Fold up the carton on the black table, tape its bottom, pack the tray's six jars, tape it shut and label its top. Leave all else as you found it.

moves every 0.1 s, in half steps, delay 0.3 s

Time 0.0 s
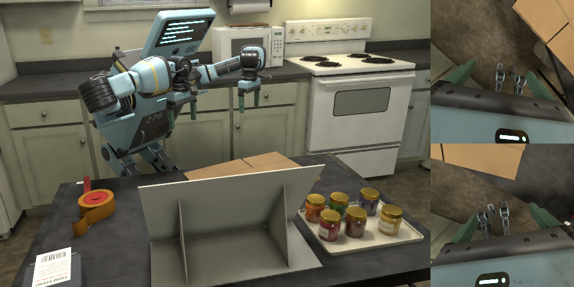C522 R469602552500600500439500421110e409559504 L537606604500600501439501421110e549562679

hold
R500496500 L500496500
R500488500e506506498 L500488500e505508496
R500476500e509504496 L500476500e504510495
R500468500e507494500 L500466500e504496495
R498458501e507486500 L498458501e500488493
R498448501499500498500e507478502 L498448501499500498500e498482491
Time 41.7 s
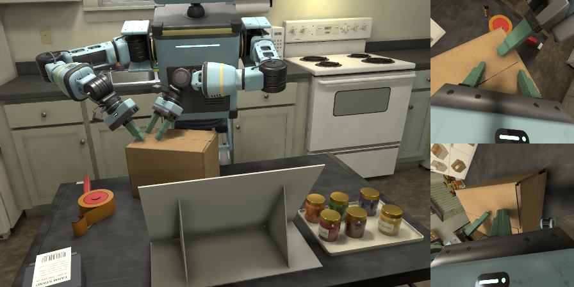C522 R439599508561578486423562515000e348546566 L445600515449578464442500581070e550555534

R422538485461486529540
R420548482458486531531
R419550481458486531500
R419550481458486531500
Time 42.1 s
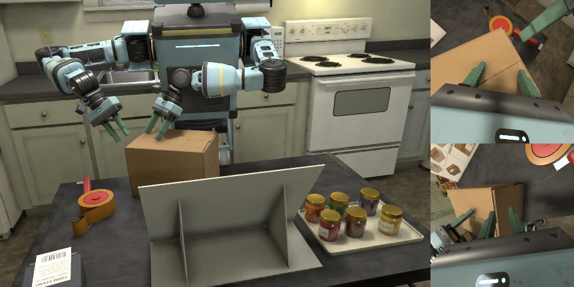C522 R421600509552582476416554502037e342542578 L445600515449578463442500581070e550555534

R421548481457486529500
R421546481457486529500
R427540482461488529500
R434538484466490525500
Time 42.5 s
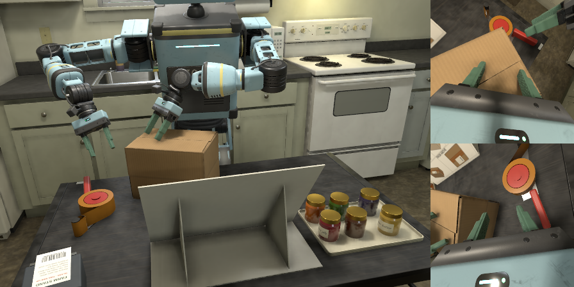C522 R403610505537581454407530478060e339541587 L445600515449578463442500581070e550555534

R456526490476492518500
R476514495487496510500
R489504496495498504500
hold
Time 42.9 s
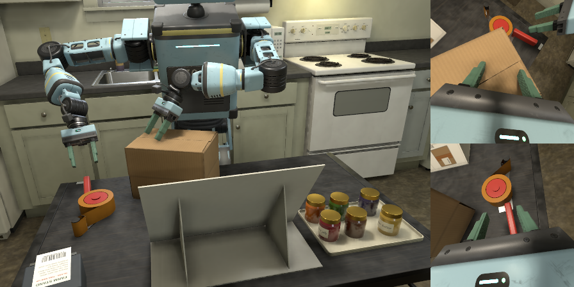C522 R389619502528571436407504465060e338541593 L445600515449578463442500581070e550555534

hold
hold
R502502499
R504512495
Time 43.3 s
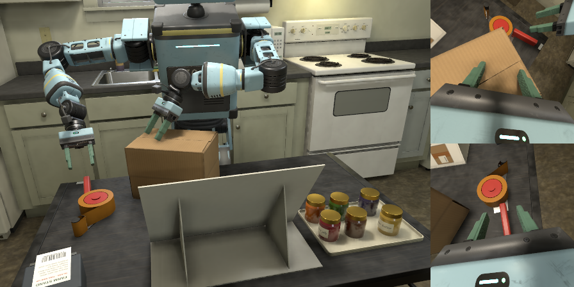C522 R387620501527570433407501463060e337541594 L445600515449578463442500581070e550555534

R508542487
R511568477
R514578475
R514574475e518546454
R511560477498502501500e519540461
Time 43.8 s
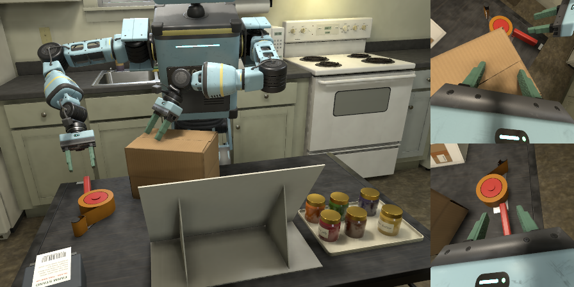C522 R387624500527570433407500463060e338543591 L445600515449578463442500581070e550555534

R508546477
R507540480
R507534482
R502518489
